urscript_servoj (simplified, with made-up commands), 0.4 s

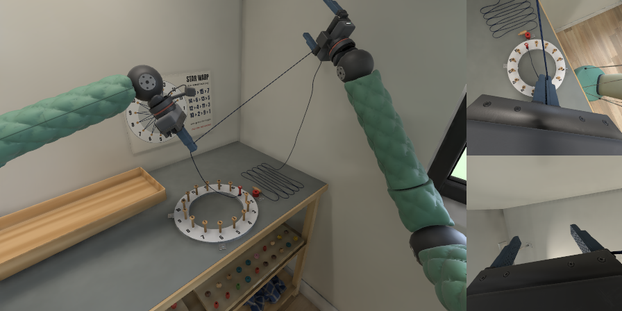R joints 57 35 -16 101 26 -19 -65, 924 -342 598, 77 27 57, 54 20 -82, 100. L joints 89 41 -73 104 107 -79 150, 756 52 266, -2 -50 -87, -100 6 -1, 1. Torso joints 566. Base. Head -6 27. Camera 154 -10 553, 88 -9 -47, -10 -100 0
right: servoj([0.9989, 0.6136, -0.2815, 1.7634, 0.4614, -0.3393, -1.1342])
right: rq_move(24)
left: servoj([1.5522, 0.7136, -1.2803, 1.8185, 1.8688, -1.3808, 2.6231])
left: rq_move(254)
set_torso([0.566])
set_base([0.000, 0.000, 0.0000])
set_head([-0.0984, 0.4797])

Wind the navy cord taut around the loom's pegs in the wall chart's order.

right: servoj([0.9554, 0.5720, -0.2458, 1.8441, 0.4077, -0.3998, -1.1264])
left: servoj([1.4575, 0.8389, -1.3074, 2.0436, 1.8305, -1.3043, 2.6258])
left: rq_move(255)
set_torso([0.564])
set_base([0.000, 0.000, 0.0006])
set_head([-0.0996, 0.4800])
